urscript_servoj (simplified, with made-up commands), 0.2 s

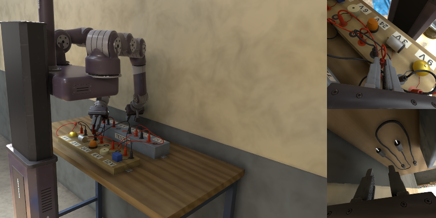R joints -30 89 -6 83 -52 -35 14, 481 165 890, 25 66 -71, -94 33 -2, 31. L joints 6 82 6 109 45 35 -18, 206 115 893, -58 -47 -67, -61 79 -3, 11. Torso joints 895. Base. Camera -512 -1049 1348, 70 67 -25, 70 -71 5
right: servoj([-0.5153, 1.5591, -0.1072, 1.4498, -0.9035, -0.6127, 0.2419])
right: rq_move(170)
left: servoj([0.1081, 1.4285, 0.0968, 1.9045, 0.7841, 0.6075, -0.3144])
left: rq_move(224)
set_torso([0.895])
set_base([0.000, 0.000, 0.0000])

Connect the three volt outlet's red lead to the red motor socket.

left: servoj([0.1519, 1.4941, 0.0794, 1.8472, 0.6815, 0.6971, -0.2543])
left: rq_move(254)
set_base([0.000, 0.000, 0.0003])
